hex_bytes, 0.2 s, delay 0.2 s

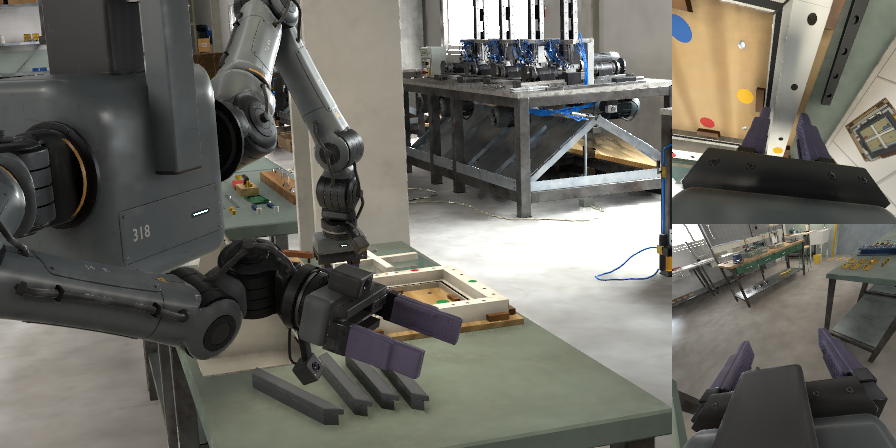R 74 318 946, 86 26 -44, -45 0 -89, 94. L -21 517 1880, -3 99 17, -97 1 -25, 38. Base. Camera 575, -1 20 98, 100 6 0

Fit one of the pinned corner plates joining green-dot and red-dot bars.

8008008008008008000005C87CA8097E08634CFAA4800800800
